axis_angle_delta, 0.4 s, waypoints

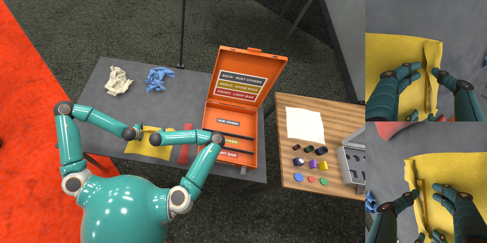R 466 -68 32, 47 -1 -88, -88 2 -47, 25, tips 0 -22 145, 12 20 147, -12 21 148. L 470 76 30, 47 0 -88, 88 -1 47, 20, tips 0 19 145, 12 -18 146, -12 -19 146. Base. Camera 21 -215 1124, 46 3 -89, 16 -99 5

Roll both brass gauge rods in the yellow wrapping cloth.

right position: -0.1 0.0 0.5; rotation: -0.08 1.00 0.00 2.2; gripper: 2.0; thumb: 0.0 0.3 0.1; index: 0.0 -0.2 0.0; middle: 0.0 -0.2 -0.1
left position: 0.0 0.0 0.6; rotation: 0.18 0.98 0.00 2.5; gripper: 2.0; thumb: 0.0 0.0 0.0; index: 0.0 -0.1 0.1; middle: 0.0 0.1 0.0
base: 0.0 0.0 0.0
